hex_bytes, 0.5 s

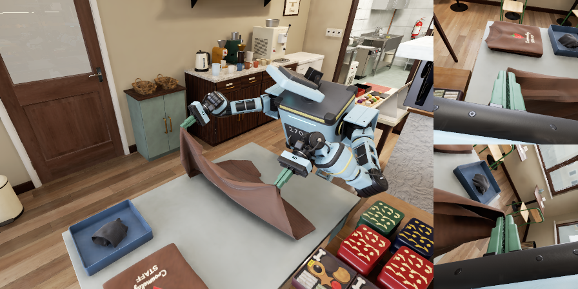R -151 497 994, -70 38 -61, -44 -89 -5, 2. L 222 555 655, -65 51 -56, -60 10 79, 2. Base. Camera 1649, 0 51 86, 100 0 0

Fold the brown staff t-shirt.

6F187864D800800800FFF90398B3627E87A58FCFD1800800800
